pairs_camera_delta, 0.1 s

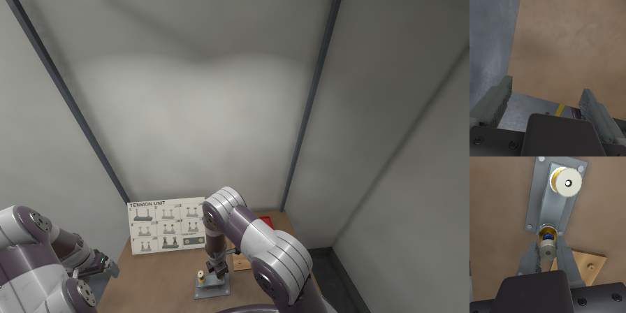R -69 513 698, 0 83 56, -50 -48 72, 25. L -515 462 603, 0 83 56, 97 -13 19, 94. Base. Camera 959, 0 -83 -56

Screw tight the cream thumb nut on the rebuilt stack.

R: position x=+1 y=+0 z=+0 rotation rx=-0.1 ry=+22.5 rz=+15.1 grip=-6 | L: position x=+0 y=+0 z=+0 | base forward=+0 left=+0 turn_left=+0.0
